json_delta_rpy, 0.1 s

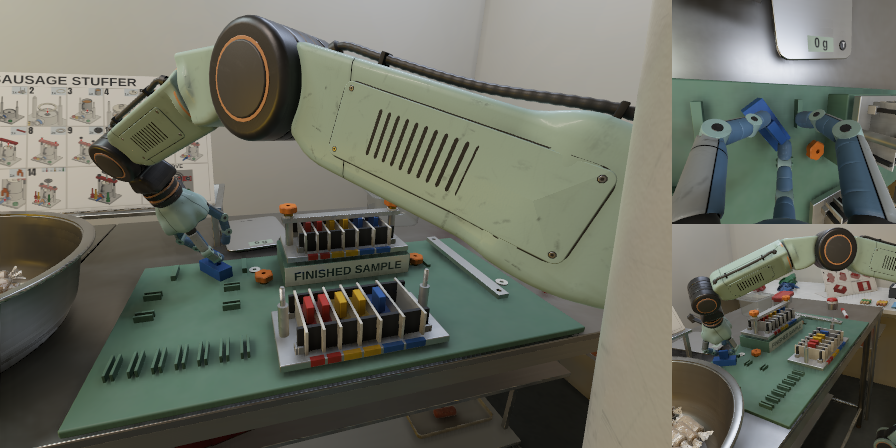R 625 250 929, 25 -47 -85, -57 -78 26, 35, tips 0 -26 146, 21 12 146, -22 14 147. Base. Camera -62 267 1225, 86 -36 -35, -38 -92 2

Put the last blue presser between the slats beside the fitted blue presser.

{"arm": {"grip": 0.11}}
